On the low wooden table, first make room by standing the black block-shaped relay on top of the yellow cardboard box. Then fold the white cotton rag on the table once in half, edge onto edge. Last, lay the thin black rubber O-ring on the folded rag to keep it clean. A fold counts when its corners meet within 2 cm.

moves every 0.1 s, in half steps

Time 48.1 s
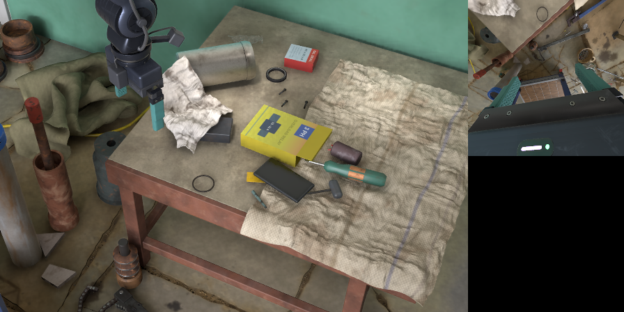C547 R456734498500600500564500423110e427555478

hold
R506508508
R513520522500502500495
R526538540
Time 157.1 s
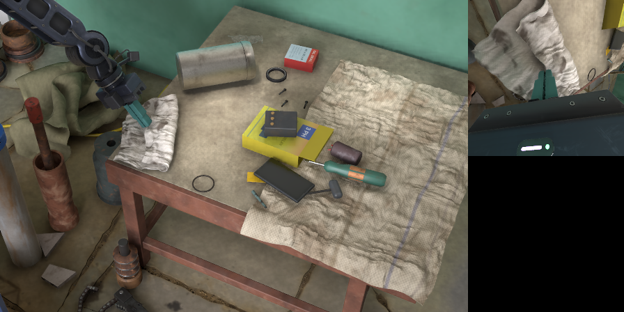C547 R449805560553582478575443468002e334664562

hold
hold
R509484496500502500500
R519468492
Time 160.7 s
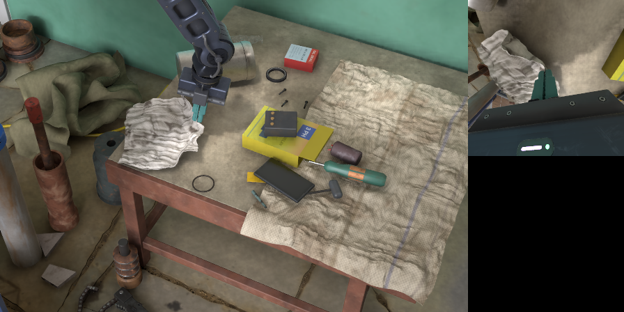C547 R480799558480598503596520481002e435634525

R526536502506490530500
R521532502506492523500
R516524501504494517500
R508514501501496509500
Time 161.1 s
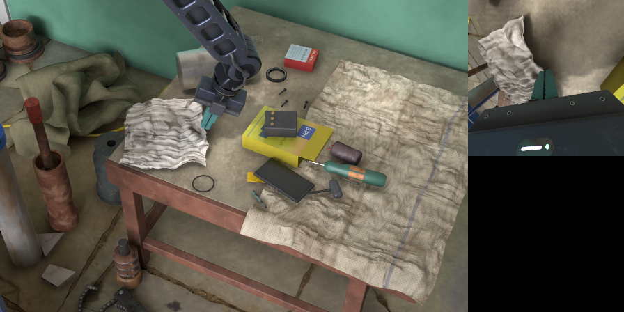C547 R484805558464593505593536488002e443648517

hold
hold
hold
hold
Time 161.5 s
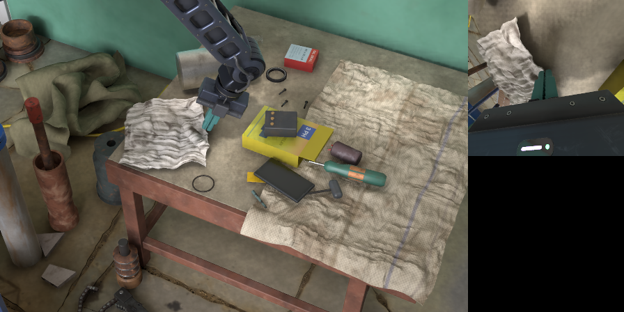C547 R484806558463593504592537489001e443650517

hold
hold
hold
R502500499
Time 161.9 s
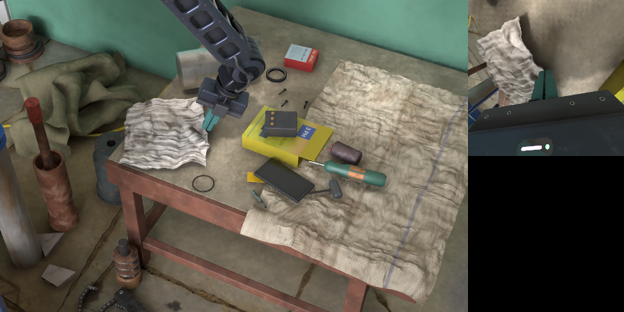C547 R484806558463593504592537489001e443650517

R512502499501498494500
R523504498499496488500
R529504499498494484500
R526504499498494484512
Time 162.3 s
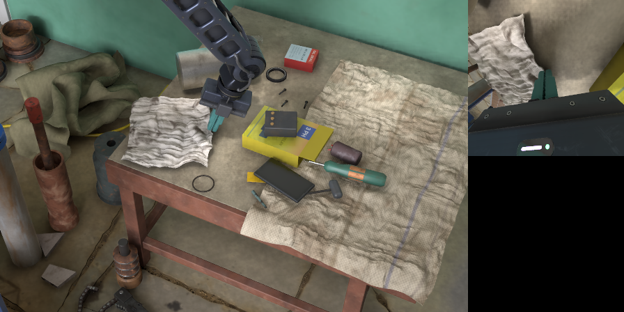C547 R488806558469595503595531491002e442650518

R516502498
hold
R503500500
hold
hold
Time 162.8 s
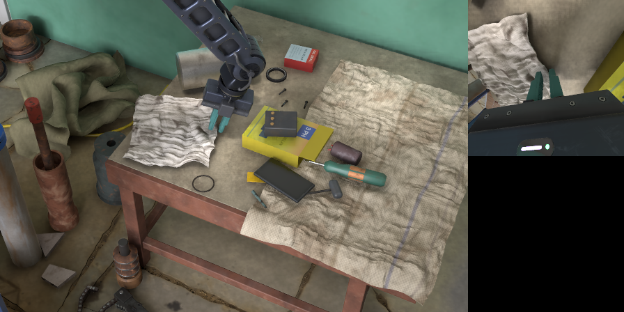C547 R490807558472596503596528492014e442650519

hold
hold
R504480499500500500503
R509458499499500498508
R509432499
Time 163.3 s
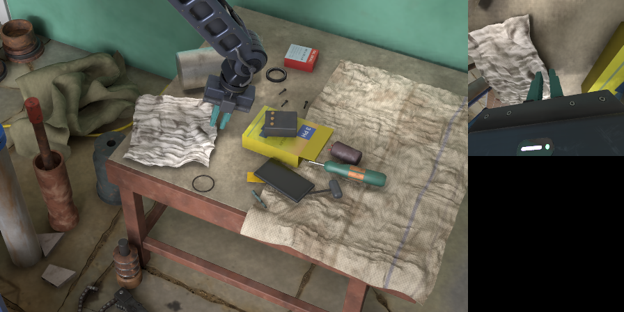C547 R491802558473596502596527492015e442647519

R496424498499500496509e485420510
R463434499499500491500e470406523
R426456498500498486500e452406536
R400478500498498484500
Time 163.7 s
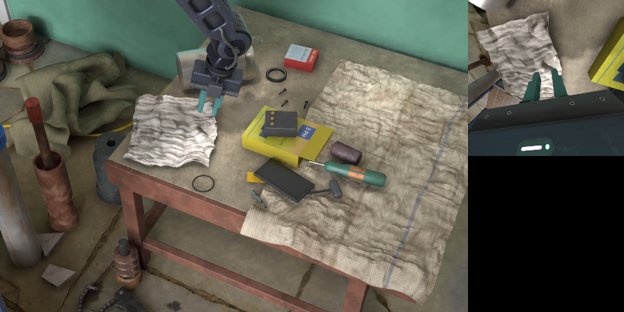C547 R483791557479598502597521492023e437631522

R394488499497498482500
R392492500497498482500
R391492498497496482500
R392496500498496484500
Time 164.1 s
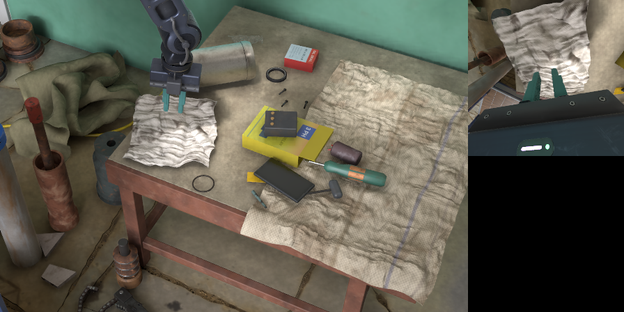C547 R463790557490600501599510494023e426618530

R395502500498498484500
R407518500500498486500
R420530500499498488500
R444546500
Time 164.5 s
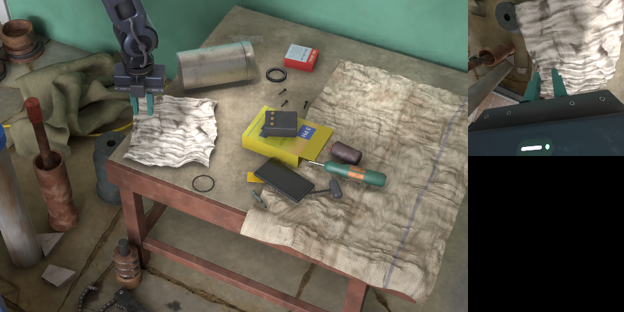C547 R446794557499600500600501495023e416615536

R464552501500500497500
R483550500
R488540501
R497522502
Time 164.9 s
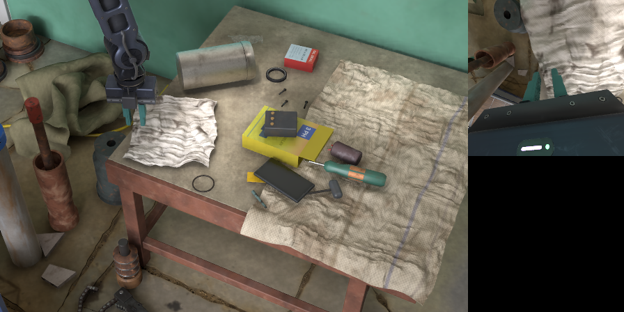C547 R442802558500600501600500495023e415622539

hold
hold
hold
R499500498
R498504501500502500500
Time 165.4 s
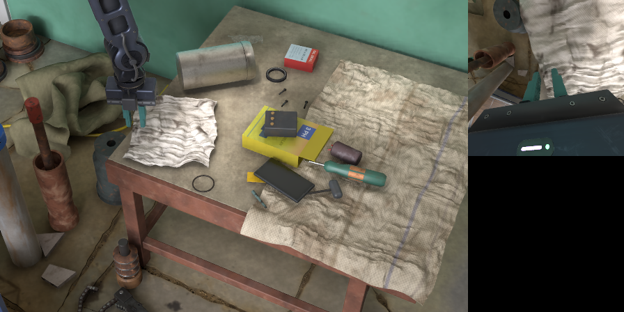C547 R442803558500600501600500495023e416623539

R497508502500504500500
R496512505499506498500
R496512505499506498500
R497512507500506500500
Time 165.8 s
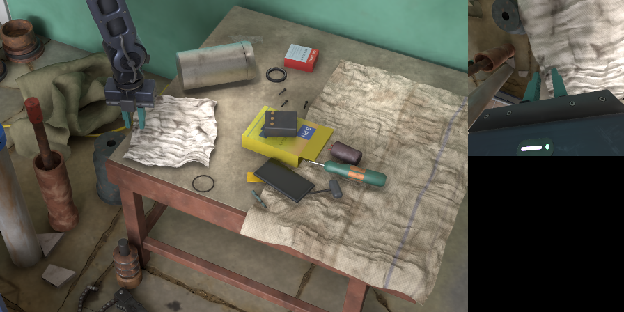C547 R442805558500600500600500491023e414625540

R498512504
R500514503
R498514501500502500500
R500512500
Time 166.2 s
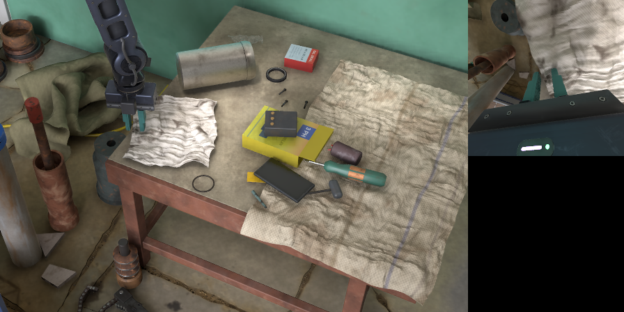C547 R442807559500600500599500490023e414627540

R500508500
R500508500
R500508500
R500508500
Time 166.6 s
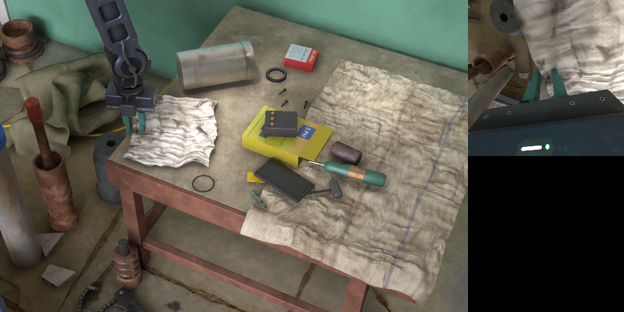C547 R442809559500600500599500489022e415629540

R500500500
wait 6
R500502500
R500504500500500500493
hold
hold
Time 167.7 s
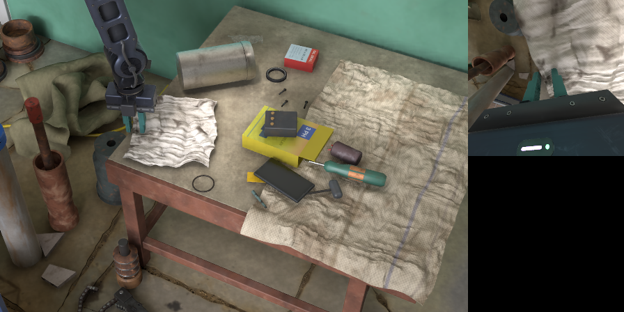C547 R442809559500600500599500489022e414629541

hold
hold
hold
R499504498500500500492
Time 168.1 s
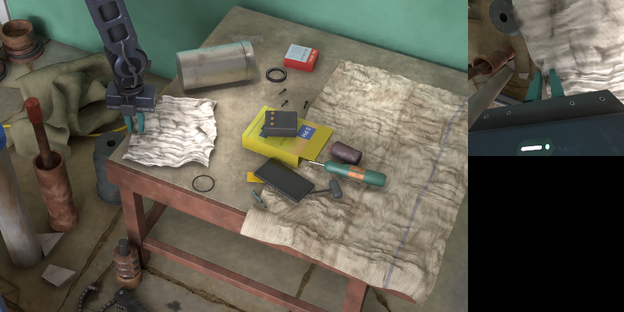C547 R442809559500600500599500489008e414629541

hold
R499504498500500500495
hold
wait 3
R500496500
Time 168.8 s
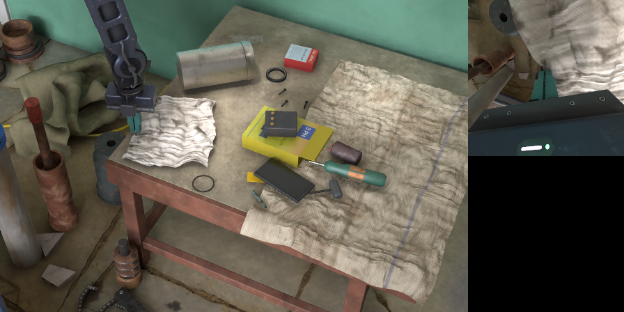C547 R442809559500600500599500489002e414629541

R500488500
R503474500
R507464500
R513456498
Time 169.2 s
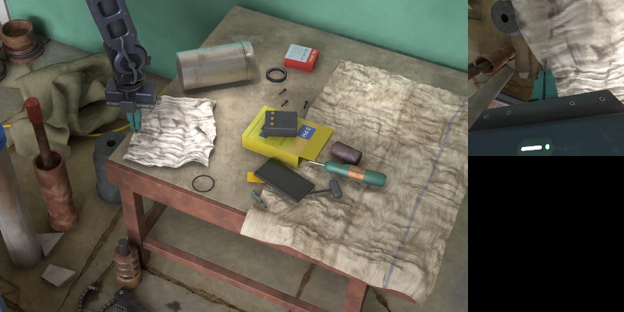C547 R442805559500600500599500489002e414625540

R518458497
R514470500
hold
hold
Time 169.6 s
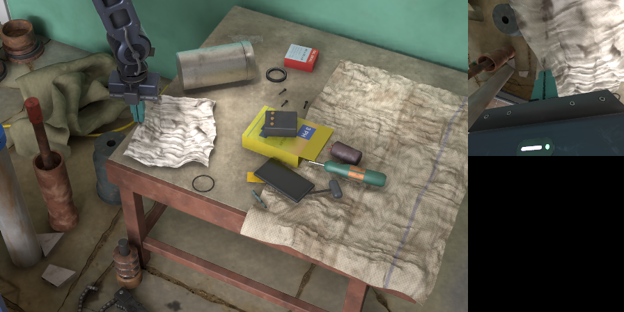C547 R445799559500600500599500489002e414620539

hold
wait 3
R515486497
R533472494498498501500
R555460491
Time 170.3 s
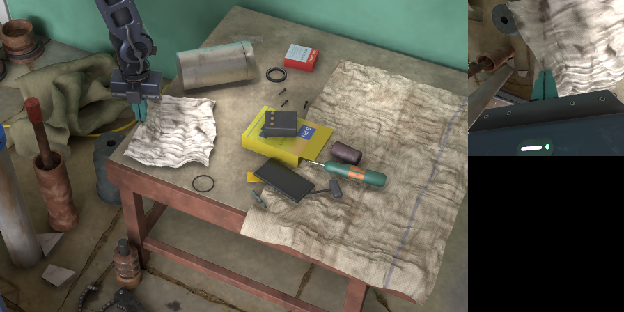C547 R447797558500600500599500490002e415619538

R569458491
R580468488
R584480490
R585500489
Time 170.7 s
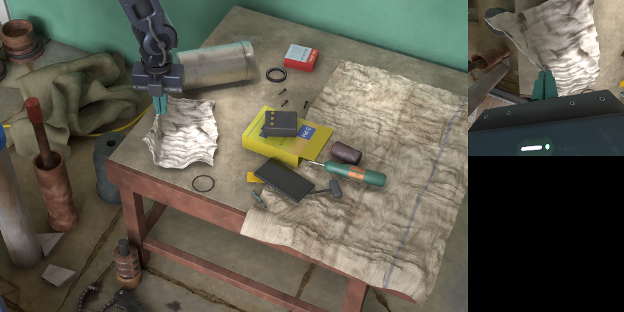C547 R460791556500600500600500490002e420616534

R585516489e538536481
R578534489e537552484
R567542492e534558486
R553546495e528558488
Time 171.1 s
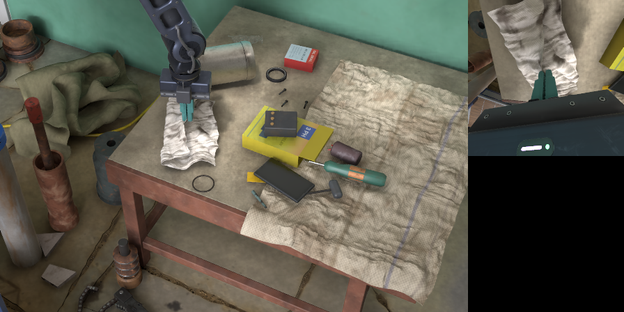C547 R475796554499600499600500490002e426624531

R538546495e523554491
R525542497e515546494
R515532497e509536496
R509520499e506520498
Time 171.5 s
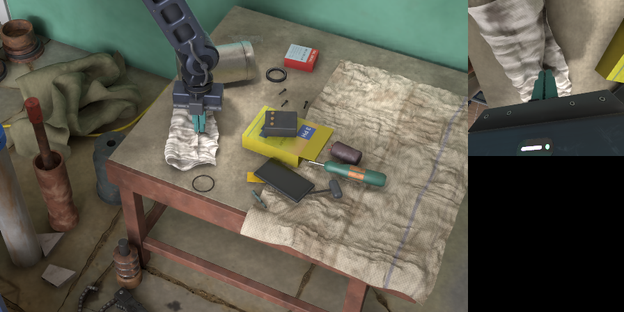C547 R481804554500600499600500490002e430633530

Re502508499
hold
hold
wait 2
R503498500500496490500
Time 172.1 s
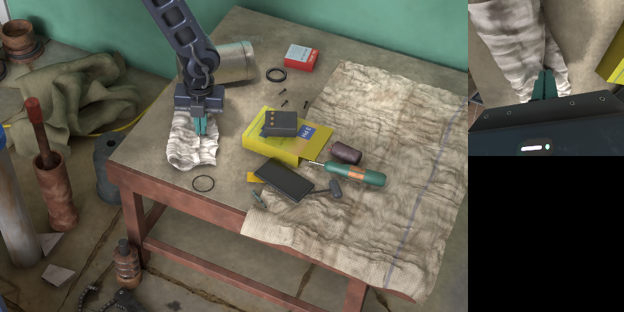C547 R481805554500600500600500490002e430634530

R506498498499492478500
R507498500498488470500
R507500500499488467500
R507498500498488470500
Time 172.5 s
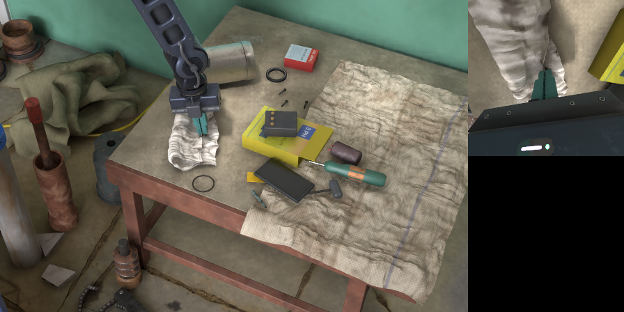C547 R482805554516599500599484496002e424633535

R506498498499490474500
hold
R503500500500498493500
hold
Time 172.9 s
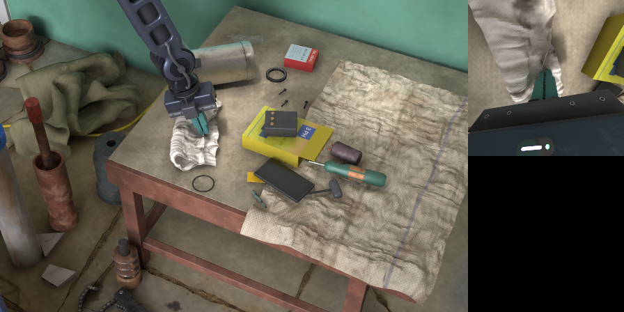C547 R483805553527596500596473501002e418634539

R500500500
hold
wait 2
R500500503493492497500
R502498506488482494500
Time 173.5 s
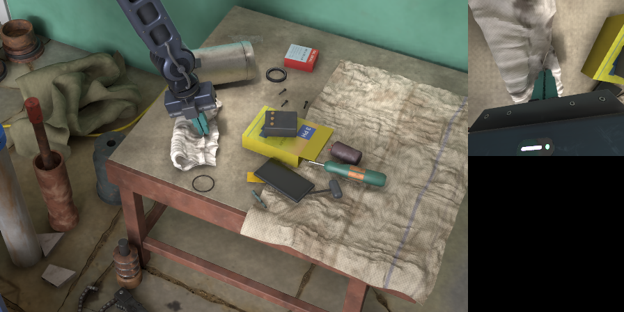C547 R484805553527596499596473502002e417634539

R502498510483474493500
R506498508481474491500
R505498507484476492500
R503500505487482492500
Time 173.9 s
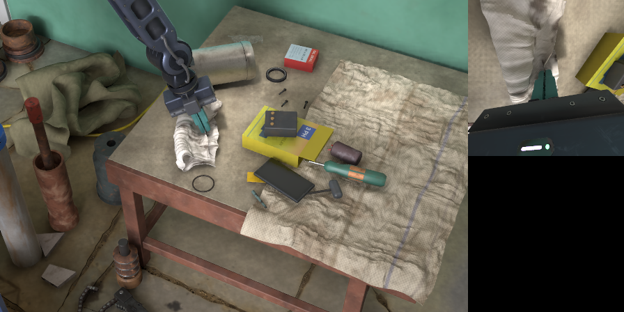C547 R484804555532594494593469520002e407638546

R502498503492488496500
hold
hold
R500500500
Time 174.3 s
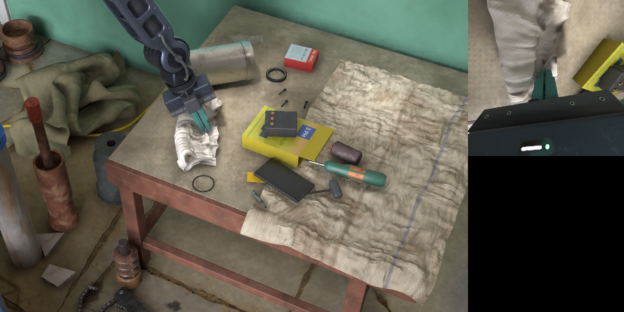C547 R484804555534594492591469526002e404640548

hold
hold
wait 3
R497500502498492501500
R492500503497484502500
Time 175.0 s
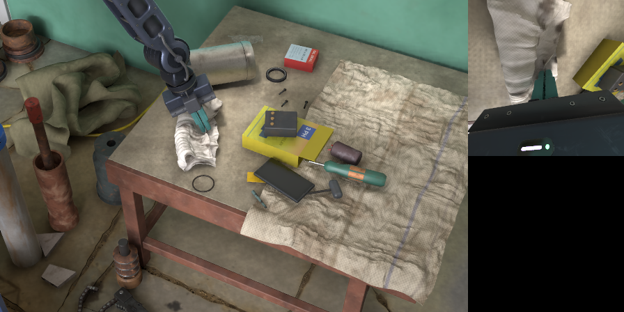C547 R484804556534594493591469527002e404640548

R491500504497480502500
R491498504497482502500
R494498502497488502500
hold
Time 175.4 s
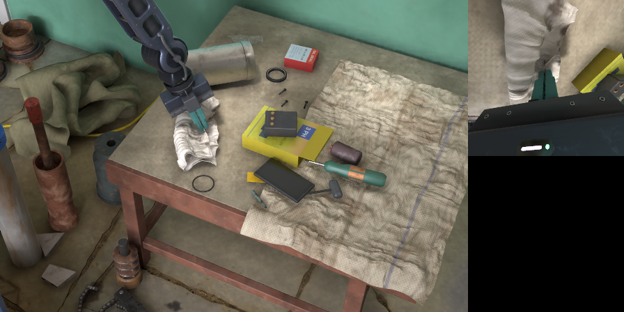C547 R483804556534594494588471538002e406638547

hold
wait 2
R503500500500500500520
hold
R504500499
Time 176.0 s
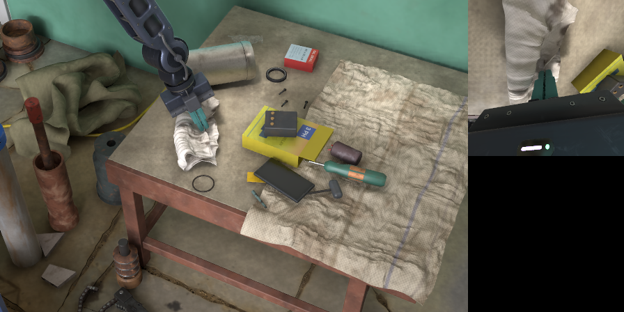C547 R483804556533594494588471539003e406638547

R504496499
R507482500502504503500
R510466500506510508500
R513450491508516514500
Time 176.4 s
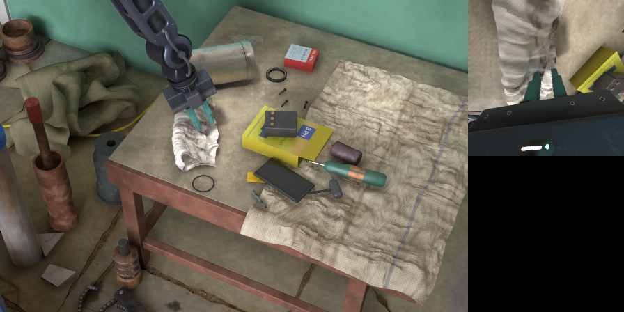C547 R484801556530595495590473535022e409635545

R516442477508522519500
R513452449508528519500e572434439
R512470420509532520500e583446430
R509490398509534520500e592460418
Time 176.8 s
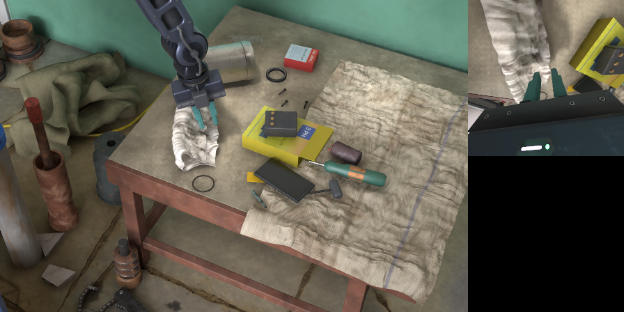C547 R487793546518598496597483517022e422623534

R509498388507534520500e598468407
R507502388507534520500e596474403
R505504389505532518500
R506512401507528517500
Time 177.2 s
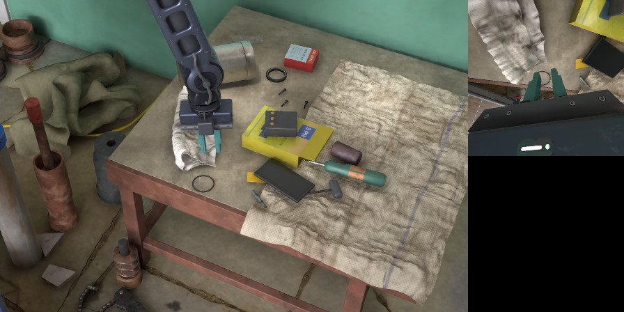C547 R488793525506600498600494495022e439618517

R503524414505524514500
R503540442504516509500
R499548471502510506500
R500546490
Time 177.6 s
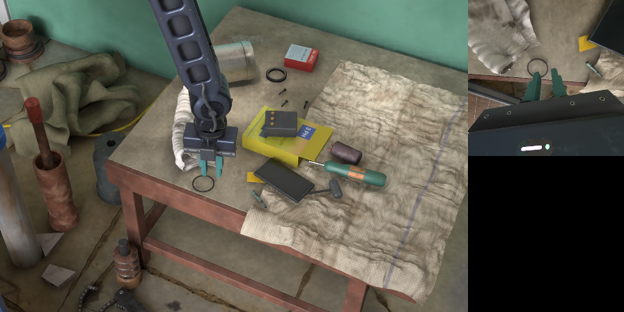C547 R488801515500600500599500485022e449622505

R500536497
R500520500
R500510500
hold
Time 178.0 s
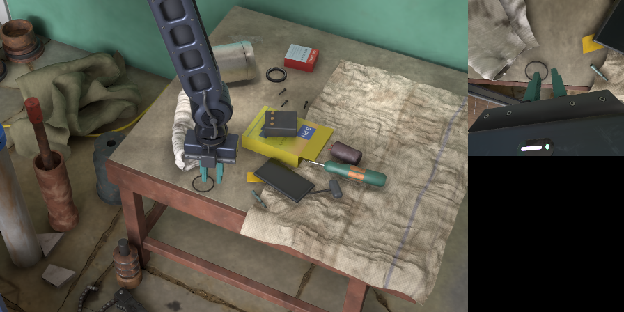C547 R488804515499600500599501485022e450627505

hold
hold
R500478500
R500456503500500500495
R488436514500496500500
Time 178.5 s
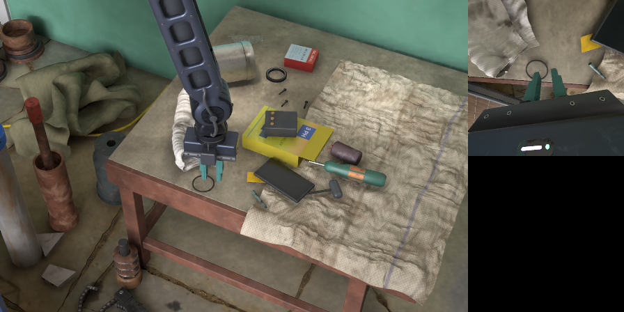C547 R488801515500600500599500485022e450623505

R472438527500494500494
R455452547500490500500
R444474559500488500500
R435490568500486500500
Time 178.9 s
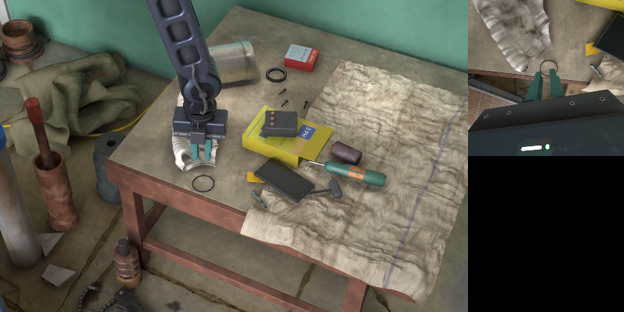C547 R481792523500600500600500490016e444614510

R435496568500486500496
R437506566500486500500e451504556
R444520559500488500500
R466544539
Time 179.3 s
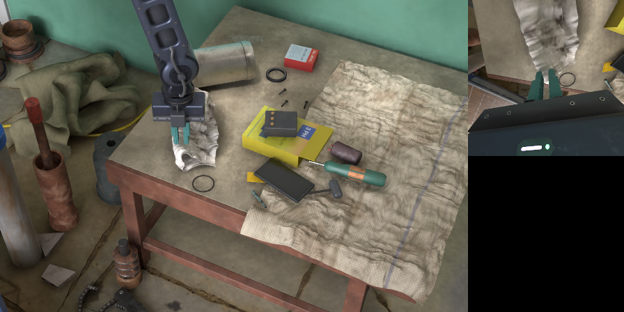C547 R470793535500600500600500499012e436615520

R491560519
R508564504
R510556500
R512544499
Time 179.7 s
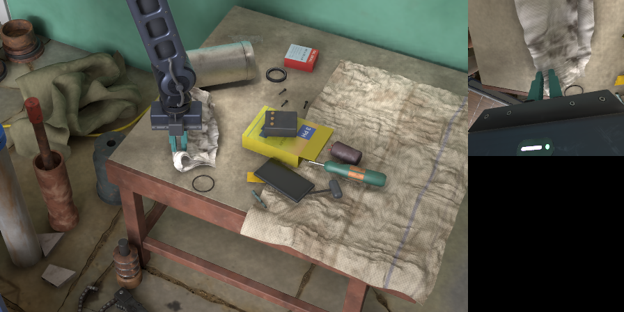C547 R469804537500600500600500500012e436625522

R508532501
R504518499
R503506500500498500500
hold
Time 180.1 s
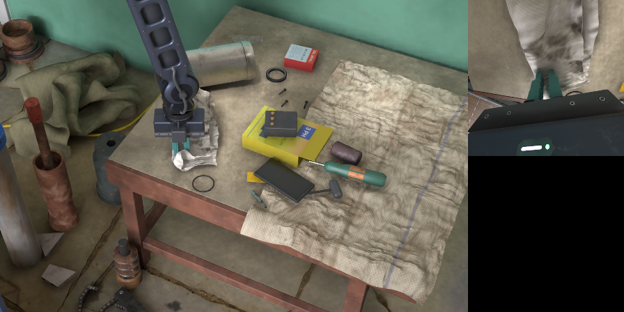C547 R470808537500600500600500500012e437629522

hold
hold
R500484500
R499466498
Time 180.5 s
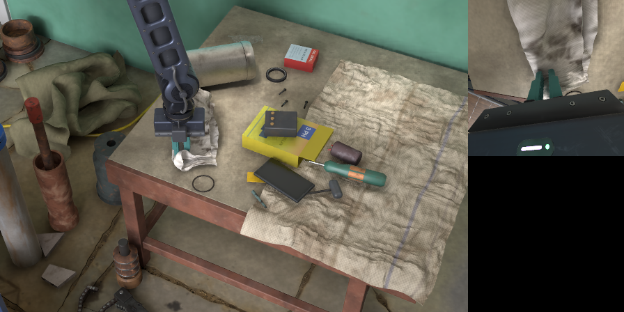C547 R470807537500600500600500501012e437629522

R498448494
R498440487
R496444476
R494454470
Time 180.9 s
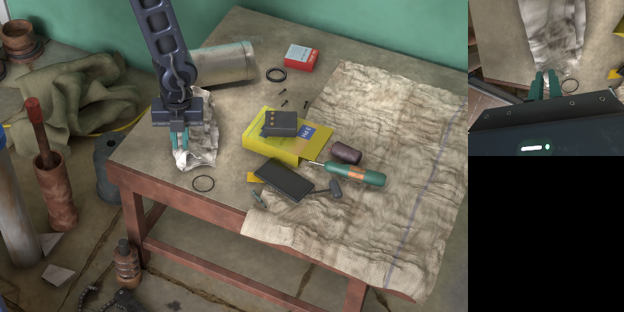C547 R470797534500600500600500501012e437619520

R494468470
R494476475
R497486485
hold
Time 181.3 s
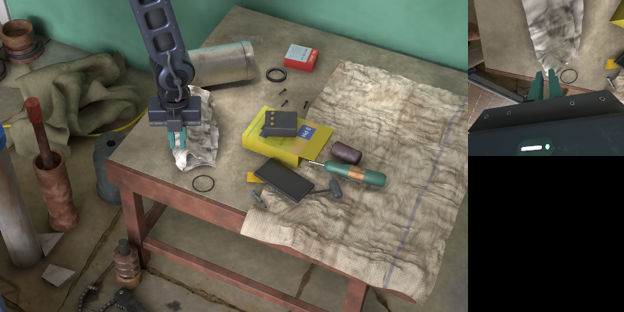C547 R469793530500600500600500501012e438613516

R499500498
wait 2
R511514502
R520528503
R518542502
